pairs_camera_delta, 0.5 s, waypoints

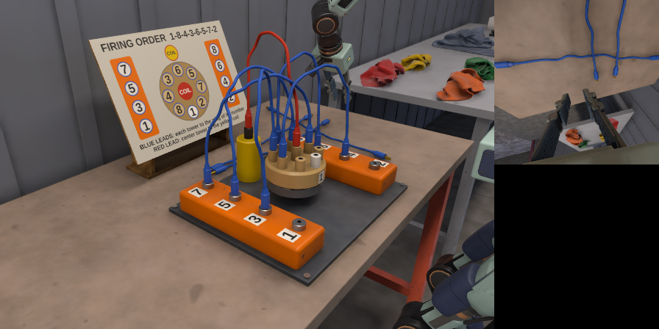R 283 -211 1249, 32 56 76, -78 -30 55, 32. Base. Camera 1311, 0 -89 -45

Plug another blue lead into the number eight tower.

position x=-24 y=+26 z=+126 rotation rx=+14.1 ry=+4.4 rz=-13.0 | base forward=+0 left=+0 turn_left=+0.0
